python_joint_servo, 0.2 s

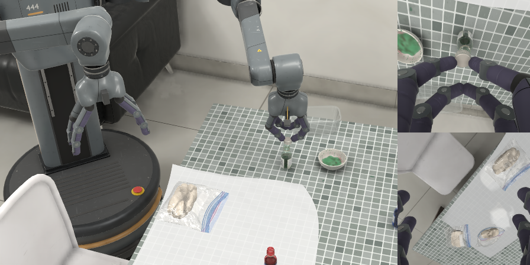R joints 106 19 -90 82 104 -97 -26, 670 17 359, 0 0 -100, 0 100 0, 151, tips 22 -87 176, 22 87 176, -22 87 176, -22 -87 176. L joints 81 71 -91 89 84 -95 78, 587 557 126, -21 13 -97, -50 -86 0, 15, tips 22 15 175, 22 -19 175, -22 -6 175, -22 6 175. Torso joints 407. Camera 1962 -198 1325, -75 26 -61, 37 93 -6
right.servo_j([1.851, 0.332, -1.567, 1.440, 1.822, -1.699, -0.446])
right.gripper.move(0.151)
right.move_thumb(0.022, -0.087, 0.176)
right.move_index(0.022, 0.087, 0.176)
right.move_middle(-0.022, 0.087, 0.176)
right.move_ring(-0.022, -0.087, 0.176)
left.servo_j([1.422, 1.238, -1.583, 1.545, 1.469, -1.661, 1.356])
left.gripper.move(0.015)
left.move_thumb(0.022, 0.015, 0.175)
left.move_index(0.022, -0.019, 0.175)
left.move_middle(-0.022, -0.006, 0.175)
left.move_ring(-0.022, 0.006, 0.175)
torso.move(0.407)

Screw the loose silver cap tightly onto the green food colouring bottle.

right.servo_j([1.851, 0.332, -1.567, 1.441, 1.822, -1.699, -0.446])
left.servo_j([1.418, 1.238, -1.583, 1.542, 1.470, -1.657, 1.362])
left.gripper.move(0.001)
left.move_thumb(0.022, -0.014, 0.159)
left.move_index(0.022, 0.023, 0.151)
left.move_middle(-0.022, 0.034, 0.147)
left.move_ring(-0.022, -0.034, 0.147)
